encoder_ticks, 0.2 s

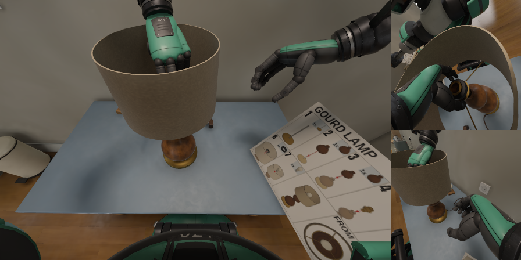R joints 97 80 -77 116 126 -62 9, 418 -177 347, -34 47 -81, 82 57 -1, 47, tips 15 16 124, 21 78 125, 4 78 125, -13 78 122, -27 80 110. L joints 128 26 -112 82 152 -99 -108, 422 69 352, 0 1 -100, 94 34 1, 64, tips 15 -7 125, 24 -87 125, 6 -86 125, -10 -41 61, -21 -39 55. Torso joints 228. Base. Head 0 45. Camera 142 0 550, 60 0 -80, 0 -100 0
3157,2962,1177,3367,3483,1339,2148,47,15,16,124,21,78,125,4,78,125,-13,78,122,-27,80,110,3510,2345,773,2986,3780,919,821,64,15,-7,125,24,-87,125,6,-86,125,-10,-41,61,-21,-39,55,228,0,0,2048,2049,2559

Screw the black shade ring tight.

3157,2962,1177,3367,3483,1339,2148,47,15,15,124,21,78,125,4,78,125,-12,78,121,-27,81,109,3463,2477,862,3091,3720,1070,1118,65,15,-7,125,24,-88,125,6,-86,125,-10,-39,64,-21,-40,58,228,0,0,2048,2049,2559
